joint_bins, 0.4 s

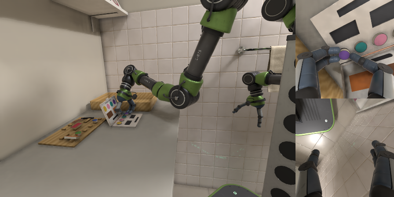R joints 4 -47 136 -1 -110 -4, 175 -226 738, 31 0 -95, 95 0 31, 126, tips 0 -75 146, 12 74 147, -12 74 147. L joints 12 17 93 -42 -108 -100, 531 385 809, 0 0 -100, -27 96 0, 19, tips 0 19 129, 12 -18 130, -12 -17 131. Torso joints 560. Base. Camera -248 741 1130, 81 -52 -26, -56 -83 -5

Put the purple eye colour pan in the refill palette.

128 128 128 128 128 128 255 128 128 128 128 128 128 128 128 128 128 128 128 128 128 128 47 128 131 128 128 126 128 128 126 129 128 128 128 128
